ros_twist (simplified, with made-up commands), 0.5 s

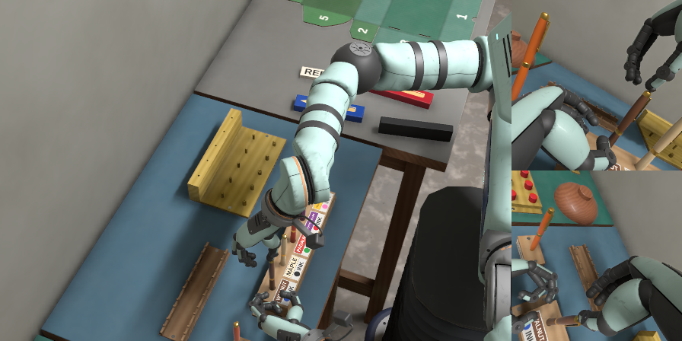R 458 196 1006, -16 -6 -99, 93 34 -17, 16, tips 12 25 104, 18 54 105, 3 54 105. L 431 211 929, 32 -92 -23, -94 -33 1, 8, tips 14 -25 90, 15 -54 91, 6 -37 62. Base. Camera 319 777 1999, 15 -60 -78, -97 -24 0

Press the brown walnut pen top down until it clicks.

right_twist: {linear: {x: -0.007, y: 0.000, z: 0.009}, angular: {x: 0.00, y: 0.00, z: 0.00}}
right_gripper: {position: 0.017}
right_thumb: {thumb_x: 0.000, thumb_y: -0.002, thumb_z: 0.002}
right_index: {index_x: 0.000, index_y: 0.000, index_z: 0.000}
right_middle: {middle_x: 0.000, middle_y: 0.000, middle_z: 0.000}
left_twist: {linear: {x: 0.001, y: 0.000, z: 0.000}, angular: {x: 0.00, y: 0.00, z: 0.00}}
left_gripper: {position: 0.009}
left_thumb: {thumb_x: 0.000, thumb_y: 0.000, thumb_z: 0.000}
left_index: {index_x: 0.000, index_y: 0.000, index_z: 0.000}
left_middle: {middle_x: 0.000, middle_y: 0.000, middle_z: 0.000}
cmd_vel: {linear: {x: 0.000, y: 0.000}, angular: {z: 0.000}}
